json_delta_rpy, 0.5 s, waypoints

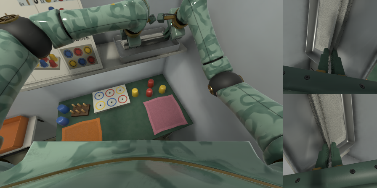R 644 -131 450, 58 20 -79, 74 27 62, 8. L 578 59 452, 59 20 -78, -74 -25 -63, 8. Base. Head 0 58. Camera 90 0 746, 53 0 -85, 0 -100 0

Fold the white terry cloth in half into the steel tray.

{"right": {"position": {"x": -19.8, "y": -7.4, "z": -15.9}, "rotation": {"roll": -1.0, "pitch": 2.7, "yaw": 0.0}}, "left": {"position": {"x": -21.3, "y": -7.5, "z": -15.8}, "rotation": {"roll": -0.7, "pitch": 2.7, "yaw": -0.1}}, "base": {"forward": -0.1, "left": -0.1, "turn_left": 0.0}}
